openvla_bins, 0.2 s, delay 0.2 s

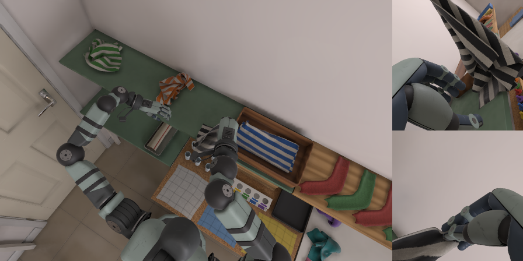R 90 -15 740, 6 -10 99, 22 -97 -11, 0, tips 12 38 105, 19 42 105, 4 42 106, -11 38 102. L -145 -52 977, 43 47 77, -88 3 47, 37, tips 13 -15 105, 17 -64 106, 4 -65 105, -11 -65 102. Base. Camera 1431, 6 -42 -91

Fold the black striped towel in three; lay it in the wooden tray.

129 129 128 128 128 129 0 128 128 128 128 128 128 128 128 128 128 128 128 128 128 128 128 128 128 118 128 128 128 128 128 128 128 128 128 128 128 128 128 128 128
